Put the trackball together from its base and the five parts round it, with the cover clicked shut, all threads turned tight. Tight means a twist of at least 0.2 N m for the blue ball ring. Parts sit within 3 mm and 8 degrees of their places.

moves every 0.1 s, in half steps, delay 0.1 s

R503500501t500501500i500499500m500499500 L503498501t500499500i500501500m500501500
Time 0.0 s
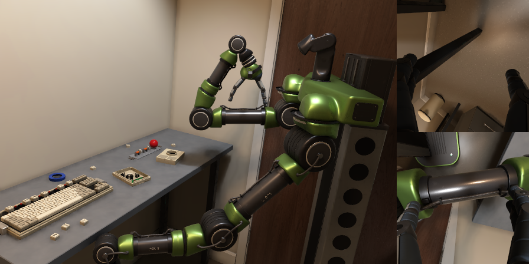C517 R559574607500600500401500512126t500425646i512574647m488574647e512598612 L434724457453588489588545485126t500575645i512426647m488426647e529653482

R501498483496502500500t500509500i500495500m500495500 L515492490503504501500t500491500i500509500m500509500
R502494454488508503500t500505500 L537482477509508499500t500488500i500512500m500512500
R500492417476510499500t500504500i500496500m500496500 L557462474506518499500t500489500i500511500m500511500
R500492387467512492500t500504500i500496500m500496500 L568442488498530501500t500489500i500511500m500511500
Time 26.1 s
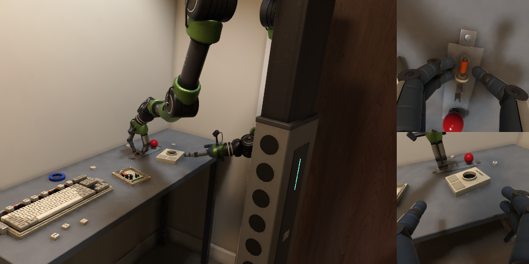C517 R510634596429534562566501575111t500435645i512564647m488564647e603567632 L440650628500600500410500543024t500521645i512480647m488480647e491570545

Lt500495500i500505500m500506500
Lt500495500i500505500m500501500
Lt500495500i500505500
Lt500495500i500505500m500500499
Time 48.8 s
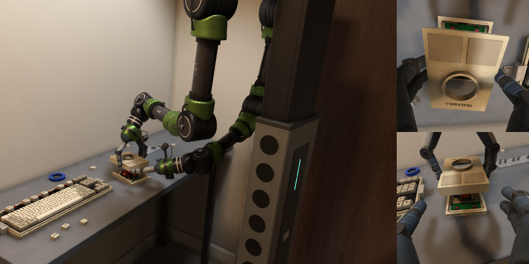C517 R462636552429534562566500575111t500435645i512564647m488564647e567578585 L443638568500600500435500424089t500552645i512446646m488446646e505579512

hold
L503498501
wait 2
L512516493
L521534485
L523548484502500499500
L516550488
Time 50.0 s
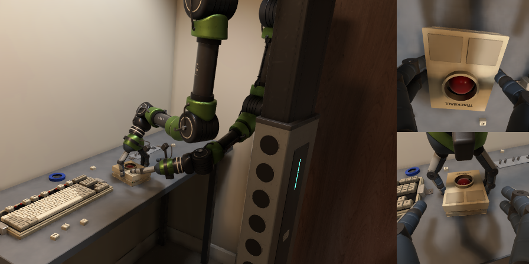C517 R462636551429534562566500575111t500435645i512564647m488564647e567578585 L446647566500600501435501424089t500552645i512446646m488446646e507579510

L502530499
L503538498
hold
L502532499
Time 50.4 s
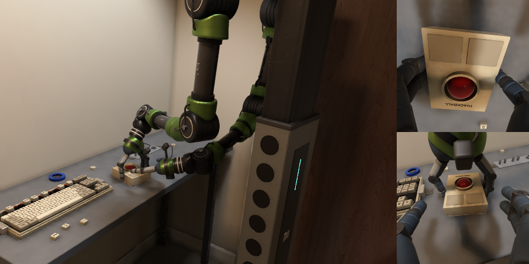C517 R462636551429534562566500575111t500435645i512564647m488564647e567578585 L446649566500600501435501424089t500552644i512447646m488447646e506579510

L502518499i500543494m500543494
L502502499
L502492499
L502486499
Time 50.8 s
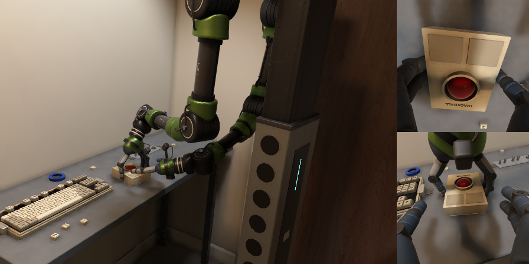C517 R462636551429534562566500575111t500435645i512564647m488564647e567578585 L446649566500600502435501424089t500553644i512447646m488447646e506579510

hold
hold
L504490500
hold
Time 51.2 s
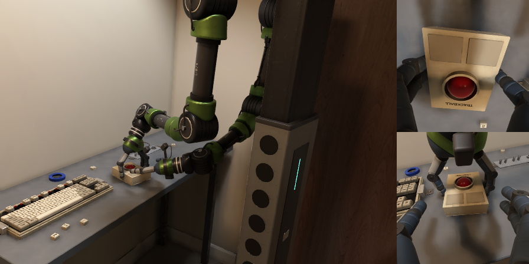C517 R462636552429534562566500575111t500435645i512564647m488564647e567578585 L446648566501600501434501424089t500552644i512447646m488447646e507579510

hold
hold
L500500500
L502504499
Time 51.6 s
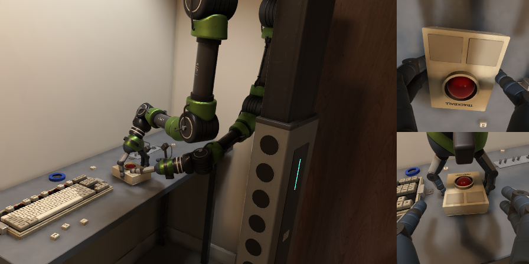C517 R462636552429534562566500575111t500435645i512564647m488564647e567578585 L446648566501600501434501424089t500552644i512447646m488447646e507579509

L502504499
L503504501
hold
hold
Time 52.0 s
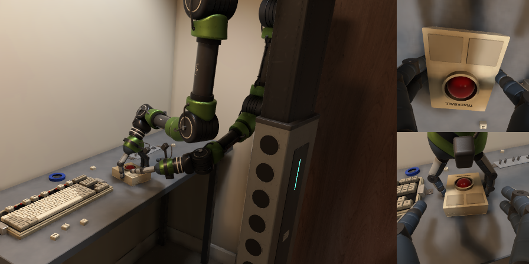C517 R462636552429534562566500575111t500435645i512564647m488564647e567578585 L446649566501600501435501424089t500552644i512447646m488447646e507579510

hold
Lt500472498i500523500m500522500
L502500499t500501500i500500501m500500501
Lt500502500i500499500m500499500
L503496501t500503500i500498500m500498500
L503490501t500503500i500497500m500497500
L503480501t500508500i500493500m500493500
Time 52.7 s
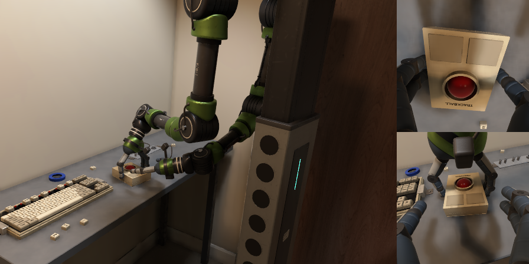C517 R462636552429534562566500575111t500435645i512564647m488564647e567578585 L446649566501600501435501424095t500556644i512444646m488444646e507579510

L502464499t500508501i500494500m500494500
L499448498t500504501i500498500m500498500
L478428495500502500500t500500501
L451416490500506500500t500498501
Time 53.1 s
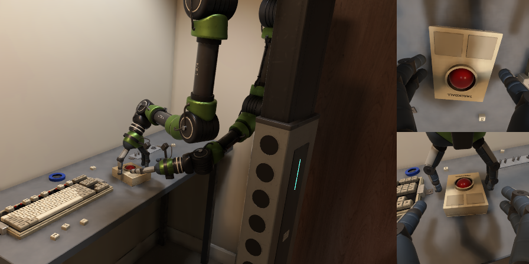C517 R462636552429534562566500575111t500435645i512564647m488564647e567578585 L445643566500600501434501424107t500563645i512439647m488439647e507579509

L412430484500512500500
L380454478500518500500
L359478474498520501500
L351492473498520501500
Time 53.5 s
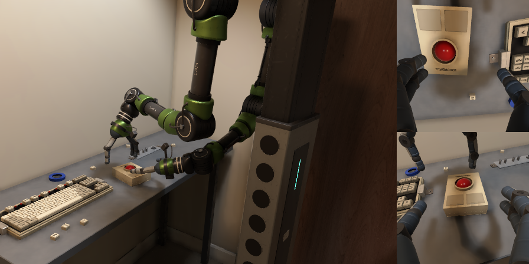C517 R462636552429534562566500575111t500435645i512564647m488564647e567578585 L431632564501600501429502429105t500561645i512440647m488439647e504579513

L348496472498520501500
L348498472498522501500
L348498472499522503500
L351500473499522503500
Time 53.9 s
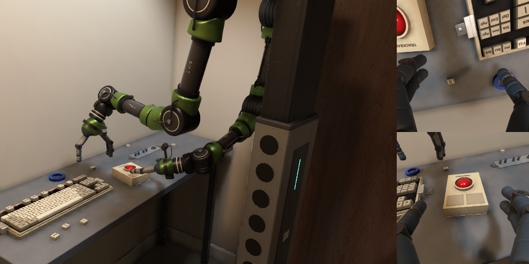C517 R462636552429534562566500575111t500435645i512564647m488564647e567578585 L406632560502600500422502438105t500561645i512440647m488439647e492577520

L351502473501522502500
L357508474501520502500
L386522479501516502500
L419534484499512503500
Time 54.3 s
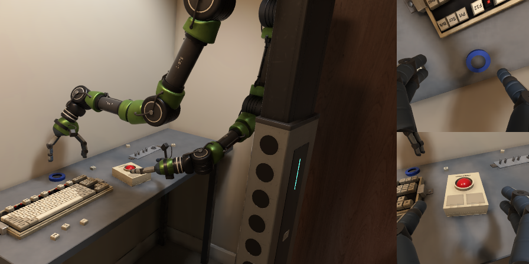C517 R462636551429534562566500575111t500435645i512564647m488564647e567578585 L381633555502600500415502448105t500561645i512440647m488439647e475572525

L457530491
L482518497
hold
L501500502501500502500
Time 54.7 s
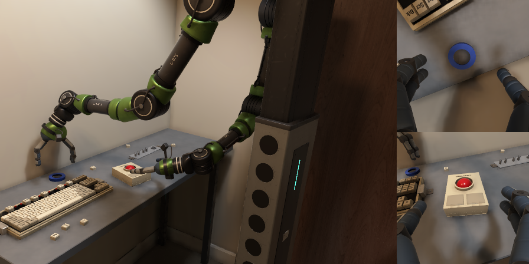C517 R462636551429534562566500575111t500435645i512564647m488564647e567578585 L373638554501600500413501451105t500561645i512440647m488439647e466567527

L503498501
hold
R499510503 L503508501t500491500i500508500m500508500
R494530509 L502526503t500488500i500512500m500512500
R488550515 L502544503t500488500i500512500m500512500
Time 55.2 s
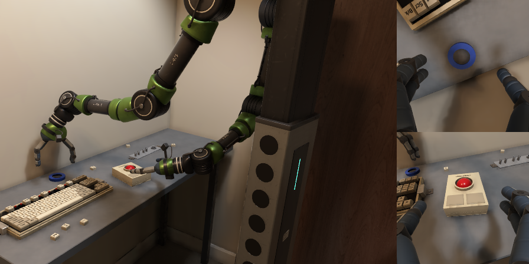C517 R462637552429534562566500575111t500435645i512564647m488564647e567578585 L373638554501600500413501451102t500560645i512441647m488441647e466567527

R484562517 L503552505t500494500i500504500m500504500
R480562522 L502556503t500491500i500506500m500506500
R477552524 L502552503t500497500i500503500m500503500
R475538525 L503544501t500497500i500505500m500505500
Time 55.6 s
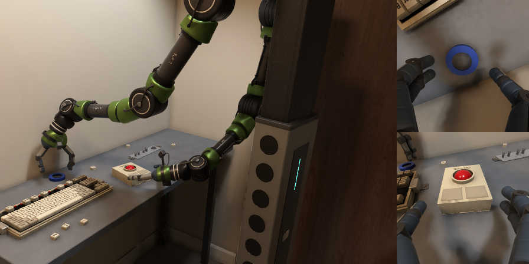C517 R459646554429534562566500575111t500435645i512564647m488564647e562577581 L373646554501600500413501451080t500548646i512451647m488451647e464566528

R477526524 L503534501t500489499i500509500m500509500
R483514518 L504522500t500499500i500502500m500502500
Lt500501500
hold
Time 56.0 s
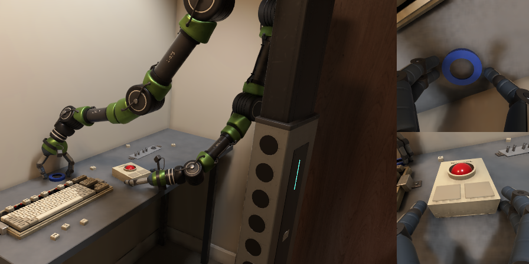C517 R455651558429534562566500575111t500435645i512564647m488564647e556575578 L373653555501600501413501451064t500540645i512458647m488458647e461564530

Lt500504500
Lt500503500
Lt500503500
hold
hold
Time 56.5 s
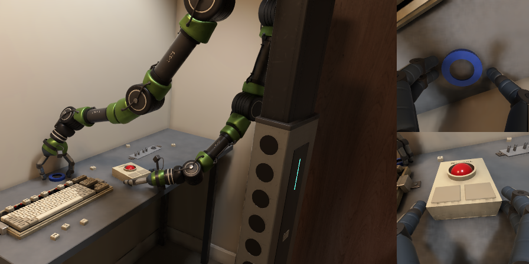C517 R454651558429534562566500575111t500435645i512564647m488564647e556575578 L373653555501600500413501451073t500546645i512456647m488456647e461564530

hold
R504498502
hold
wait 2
Li500499500
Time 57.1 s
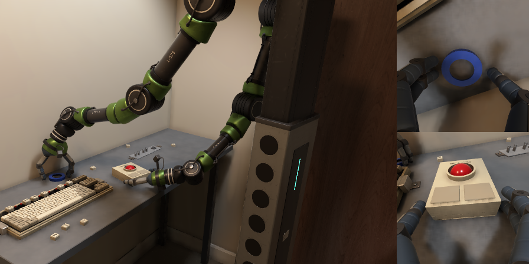C517 R455651559429534562566500575111t500435645i512564647m488564647e556575578 L373653555501600501413501451073t500546645i512456646m488456647e461564530

hold
Rt500505500i500496500m500496500 Lt500496500i500504500m500504500
Rt500513500i500488500m500488500 Lt500488500i500512500m500512500
hold
Rt500507500i500494500m500494500 Lt500495500i500504500m500504500
Rt500508501i500495501m500495501 Lt500483497i500512498m500512498
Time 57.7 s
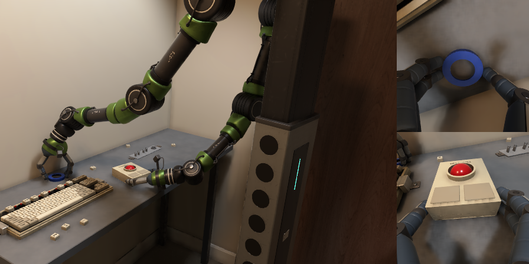C517 R455651559429534562566500575093t500445645i512555647m488555647e556575578 L373653554501600500413501451056t500538645i512465647m488465647e461564530

Rt500521500i500485501m500485501 Lt500473492i500520495m500520495
Rt500533497i500476500m500475500 Lt500470490i500524494m500524494
Ri500475500 Lt500470490i500525493m500526493
Rt500534495i500472498m500472498 L503498501t500471491i500526494
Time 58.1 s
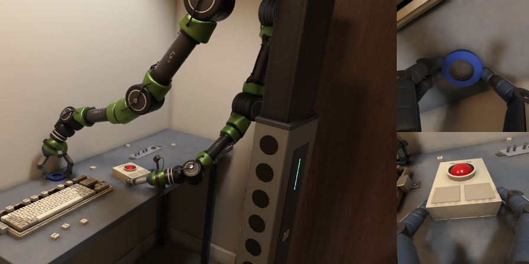C517 R454651558429534562566500575090t500447645i512554647m488554647e556575578 L373653555501600501413501451051t500534644i512466646m488465646e461564530

Rt500533496 L503488501
L503472501
L508438502500498500500
L519408504500494500500
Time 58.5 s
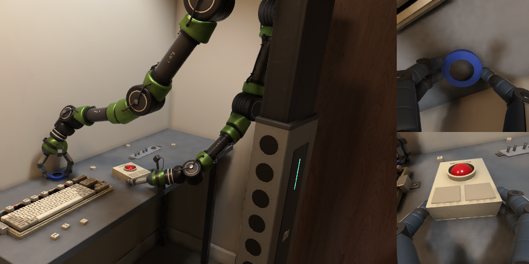C517 R454651559429534562566500575089t500448645i512554647m488554647e556575578 L373651555501600500413501451051t500534644i512466646m488465646e462564529

L554394511500486500500
L590400519500476500500
L626430528500464500500
L648460533500458500500
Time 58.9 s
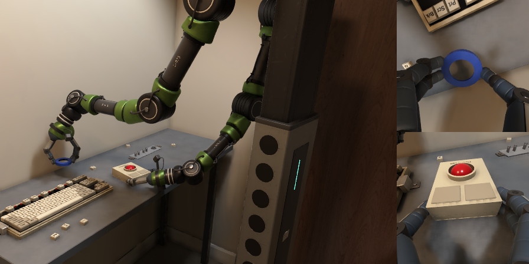C517 R454651559429534562566500575089t500448645i512554647m488554647e556575578 L382635556500600501417501444051t500534644i512466646m488465646e471570527

L659484536499454498500
L663496535501452497500
L663500535501452497500
L663502535502452499500
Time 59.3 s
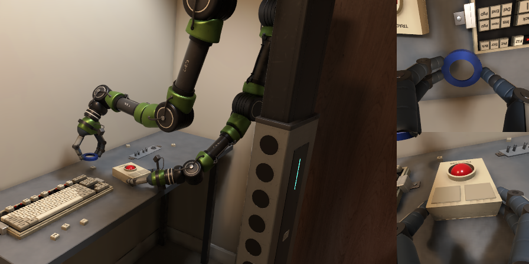C517 R455651559429534562566500575089t500448645i512554647m488554647e556575578 L407632562500600501434501425051t500534644i512466646m488465646e486575524

L663504535502452499500
L658510534502454499500
L630526527499462498500
L594540519496470498500
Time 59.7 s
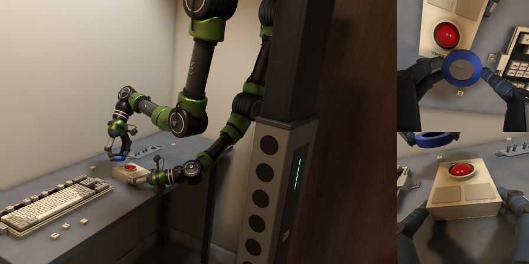C517 R455651559429534562566500575089t500448645i512554647m488554647e556575578 L433633567499600503456502410051t500534644i512466646m488465646e498578519

L554536511
L526522505
hold
hold
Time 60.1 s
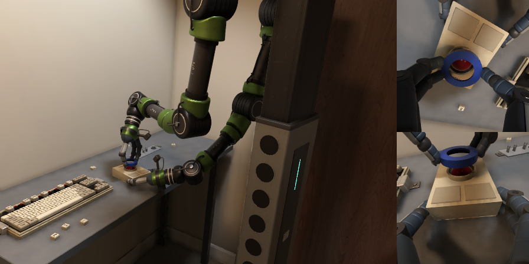C517 R455651559429534562566500575089t500448645i512554647m488554647e556575578 L442638569500600501465501406051t500534644i512466646m488465646e501578517

hold
hold
L503512501502500499500
L502524503502500496500
L501530502
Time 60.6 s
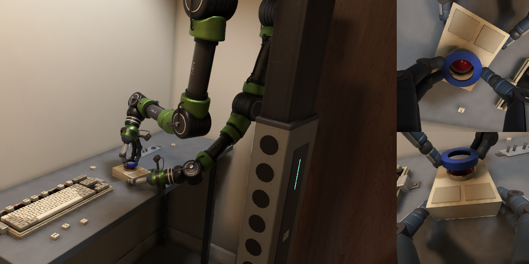C517 R455651559429534562566500575089t500448645i512554647m488554647e556575578 L442639569501600501465501406051t500534644i512466646m488465646e501578517

L501526502502502499500
L502516499502518499500
L503506501500540500500
L503500501500566500500
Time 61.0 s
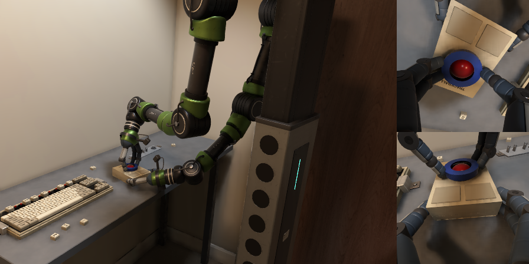C517 R454651559429534562566500575089t500448645i512554647m488554647e556575578 L442643569502600502463503407051t500534644i512466646m488466646e500578517

L501498502500586500500
L501498502501600502500
L501500502501606502500
L503500501501608502500
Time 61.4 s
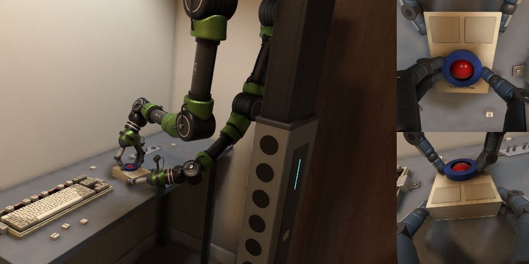C517 R455651559429534562566500575089t500448645i512554647m488554647e556575578 L442644570504600501423503436051t500534644i512466646m488466646e504579513

L504498502501608502500
L504498502501608502500
L504500502501608502500
L503500501501606502500
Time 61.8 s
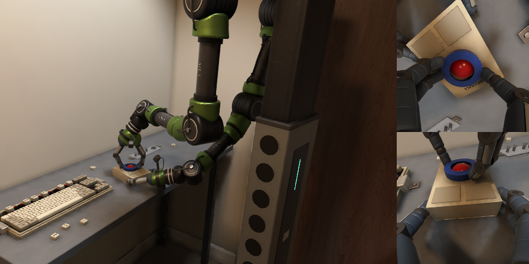C517 R455651559429534562566500575089t500448645i512554647m488555647e556575578 L442644570503600499400503492051t500534644i512466646m488466646e510579505

L503498501501600502500
L503498501501586502500
L501498502501566502500
L501498502501542502500
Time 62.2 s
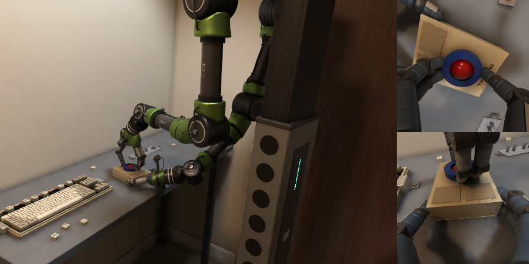C517 R455651559430534562566500575089t500448645i512554647m488554647e556575578 L442644570502600498411503545051t500534644i512466647m488466646e514578501

hold
hold
hold
hold
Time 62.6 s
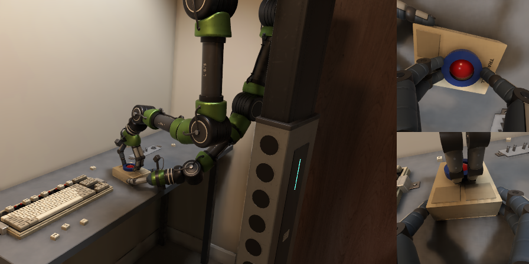C517 R454651559429534562566500575089t500448645i512554647m488554647e556575578 L442644570501600498417502556051t500534644i512466647m488466646e516578500

hold
L502500499t500485497i500514497m500513498
Lt500499500i500501500m500501500
L503500501500500500500t500501500i500499500m500499500
L503498501t500503500i500497500m500498500
L502490499503494501500t500503500i500497500m500497500
L502480499504484502500t500507500i500493500m500494500
L503482498504462502500t500507501m500494500
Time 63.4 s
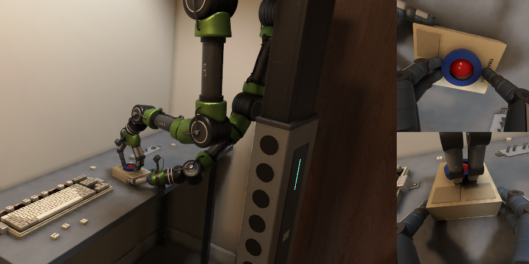C517 R454651559429534562566500575089t500448645i512554647m488554647e556575578 L442643570501600498417502555058t500537644i512462647m488462646e516578500

L503488498501438502500t500505501i500496500m500496500
L503494498500412500500
L502496499500396500500
L500498500500384500500
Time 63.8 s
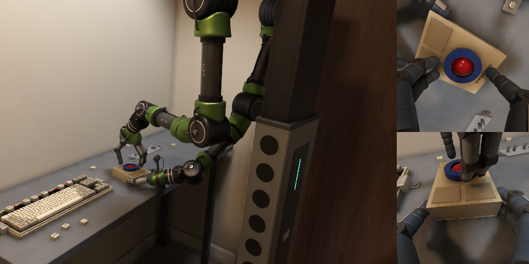C517 R455651559429534562566500575089t500448645i512554647m488554647e556575578 L442641570502600500403502522069t500543645i512457647m488458646e515578500

L500498500498380501500
L500498500499380503500
L502498499499382503500
L502498499498392501500
